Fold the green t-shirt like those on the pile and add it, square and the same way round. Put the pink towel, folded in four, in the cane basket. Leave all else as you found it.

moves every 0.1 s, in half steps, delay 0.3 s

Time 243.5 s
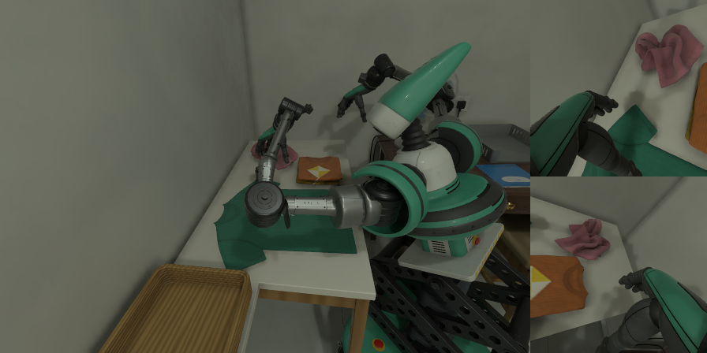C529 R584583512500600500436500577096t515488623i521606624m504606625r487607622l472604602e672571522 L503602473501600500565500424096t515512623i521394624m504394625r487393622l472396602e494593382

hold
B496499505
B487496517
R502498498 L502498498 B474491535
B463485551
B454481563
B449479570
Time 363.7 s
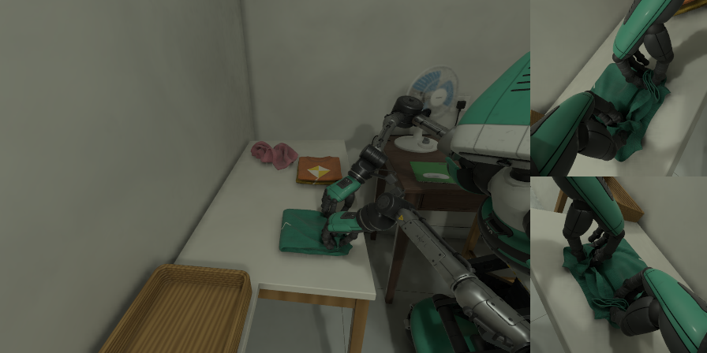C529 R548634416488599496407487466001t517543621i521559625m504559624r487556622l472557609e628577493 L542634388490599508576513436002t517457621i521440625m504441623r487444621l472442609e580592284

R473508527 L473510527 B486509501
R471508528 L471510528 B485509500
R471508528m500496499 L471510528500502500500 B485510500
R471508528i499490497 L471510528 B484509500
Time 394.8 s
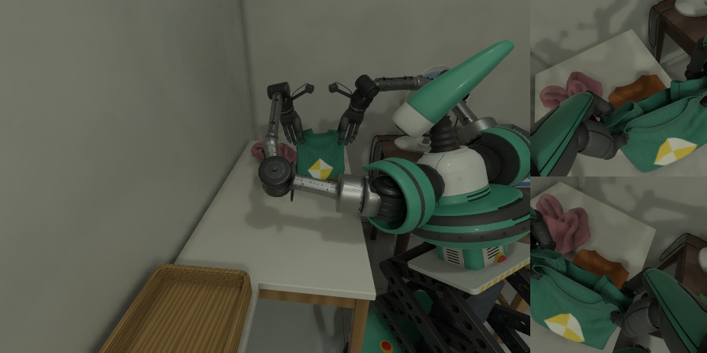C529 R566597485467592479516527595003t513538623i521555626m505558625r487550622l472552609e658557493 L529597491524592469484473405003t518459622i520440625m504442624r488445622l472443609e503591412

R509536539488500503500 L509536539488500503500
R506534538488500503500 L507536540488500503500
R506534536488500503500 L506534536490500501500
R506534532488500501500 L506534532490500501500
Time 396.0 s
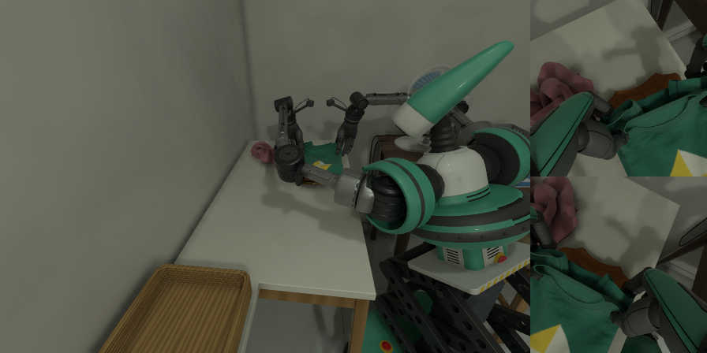C529 R569617505463583457514550585003t513538624i521555626m505558625r487550622l472552609e668574504 L532618511521583448486450415003t518459622i520440625m504442624r488445622l472443609e515593436

R500506504498500500500 L500508504
hold
hold
hold
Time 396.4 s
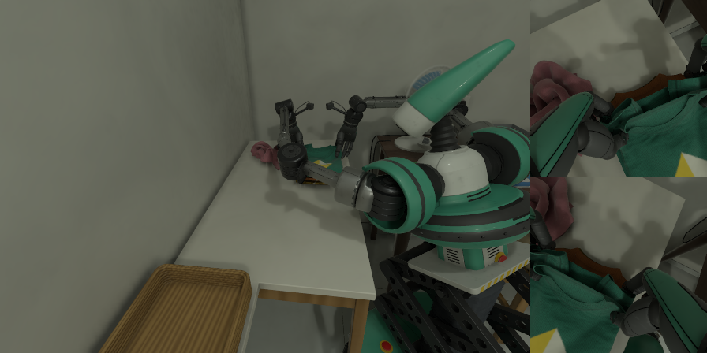C529 R569621508463581455514553584003t513538624i521555626m505558625r487550622l472552609e669577505 L533621513520581445486447416003t518459622i520440625m504442624r488445622l472443609e517593439

R500500500
hold
R500500500498500500500 L500500502
R500500502496500500500 L501500508496500500500
R500502504492500501500 L501502512492500501500
R503502506492500501500 L504500514492500501500
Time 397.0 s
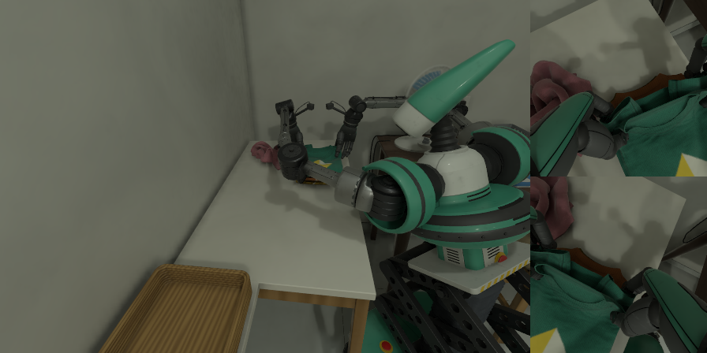C529 R569621508463581455514553584003t513538624i521555626m505558625r487550622l472552609e669577505 L533621513520581445486447416003t518459622i520440625m504442624r488445622l472443609e518593440

Rt504518493i499488495r500501500 L503500510494500501500t499487494m500503499r500499500l500499500
Rt503508497i499496498m499499499r500507501l499507501 L503498506t498496498i500504498m500498500r500495500l500495500
Rt502494500i500508500m499507500r500516500l499514501 Lt498510501i501496500m500492501r500491500l500493500
Rt502487501i500513500m499511500r500518500l500517500 Lt497516502i501491500m500490501r500487500l499488500
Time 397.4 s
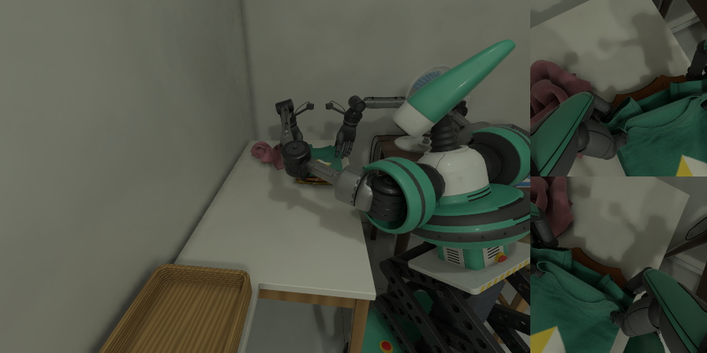C529 R569622508463579451514557581003t513538624i521555626m505558625r487550622l472552609e669579505 L533622515520579442486443419003t518459622i520440625m504442624r488445622l472443609e521592443

Rt501485501i500513500m500511500 Lt498517502i501491501m500491501r500491500l500489500
Rm500506500l501507499 Lt499511501r500494500
Rt500496500i500503500m500505501 Lt500503500i500498500
Li500501500
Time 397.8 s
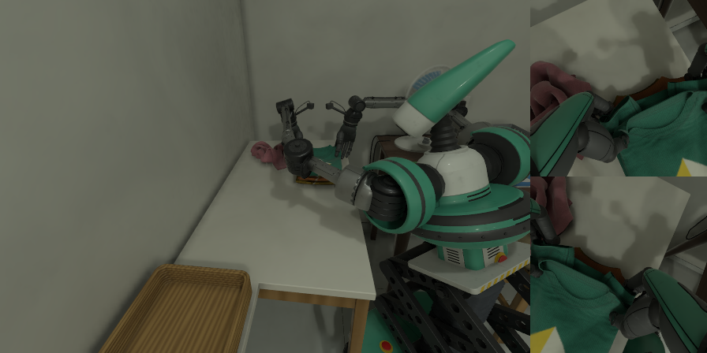C529 R569622508463579451514557581014t515534624i521562626m504563625r487563622l471564610e669579505 L533622516520578441486443419015t516466623i521436625m504435625r487437622l472436609e523592445

Rt500501500i500499500m500503501l500501500
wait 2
R500500504502500500500 L500500504504500500500
R501500510508500499500 L501500510508500499500m500501500
R504500518514500498500 L504500518514500498500
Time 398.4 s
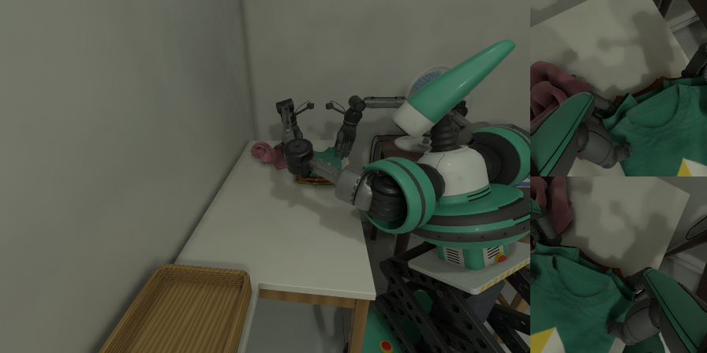C529 R569622508463579451514557581030t515524624i521569626m504569625r487569622l472571609e669579505 L533622516520578441486443419029t515476624i521431626m504431625r487431622l472429609e523592445

R505500524518500496500m500502500 L507500521518500498500
R505500528518500496500 L507500525520500498500
R505500530518498496500 L505500528518500498500
R506500532516498496500 L505498530516500500500
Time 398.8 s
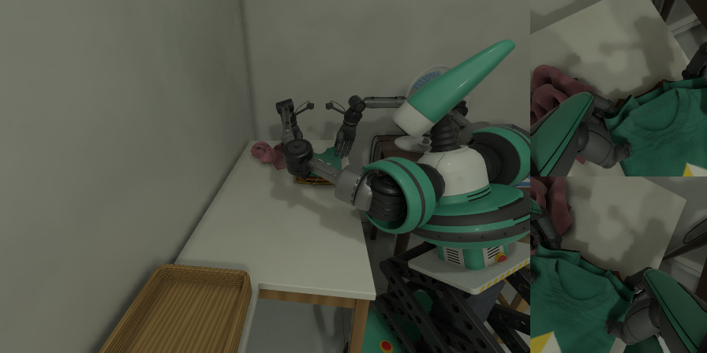C529 R570622510463581455514553584030t515525624i521569626m504569625r487569622l472571609e669578505 L534622518520581445486447416029t515476624i521431626m504431625r487431622l472429609e522592444

R506500534513498494500m500502501r500501500l500501500 L507498529514500500500i500499500m500499500r500499500l500499500
R506498534511498495500 L508498531514500500500
R506496532511496495500t500499500i500501500m500500501r500501500e496490498 L507498529512500503500t500501500m500498500r500498500
R505494530511496495500m500499500e496490496 L507496525512500503500m500499500
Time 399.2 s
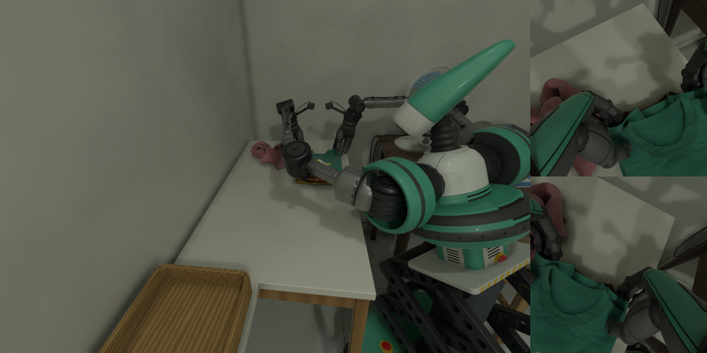C529 R571622517466587465515542590030t515525624i521569626m504570625r487569622l472571609e669577505 L535622524521587455486458411029t515476624i521431626m504431625r487431622l472429609e522593444

R505492524511496495500t500498500i500502500m500499499r500501500l500501500e495486495 L504492520512498503500t500502500i500499500m500499500l500499500
R504484518511494495500e499486494 L502482514514498500500m500499500
R505472511513494494500t500498500m500501500r500502500l500502500e497486494 L501470510514496502500i500498500r500499500l500498500
R509466507513494494500m500501500e501484494 L501464506512496503500t500501500m500499500
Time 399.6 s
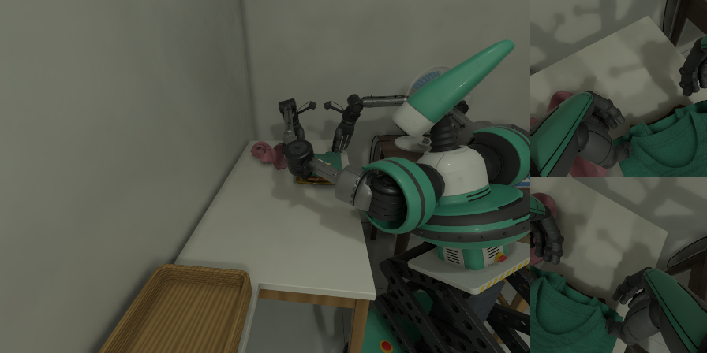C529 R572622524471591471514534593031t515524624i521570626m504571626r487570622l472572609e668575504 L536622530519591463486465407031t515476624i521431626m504430625r487429622l472428609e523593446

R509462505511494495500i500501500m500501500 L501462506512496501500t500501500m500499500r500499500
R508464503508496497500 L500464502510496501500
R506476497506496497500 L500476498506496501500
R502486500
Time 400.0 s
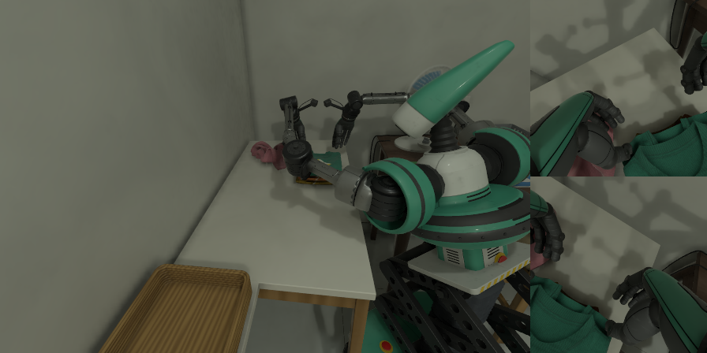C529 R573618527475594478511526596034t515522624i521571626m504571626r487572622l472574609e668573503 L536618533519594472489474404033t515477624i521429626m504429625r487428622l472426609e522592444

L500494500502500500500
L500500500
hold
hold
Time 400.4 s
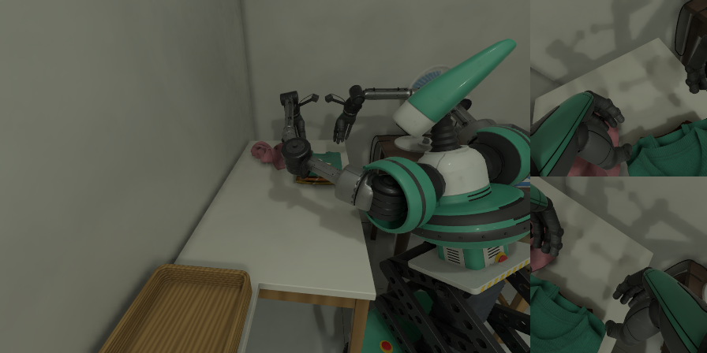C529 R575612527478596481509521597035t515522624i521572626m504572625r487572622l472574609e668570502 L536612534519596477491479403035t515478624i521428626m504428625r487428622l472426609e521590443

R502500498 B500500504
B501500515
B503500532
B504499549
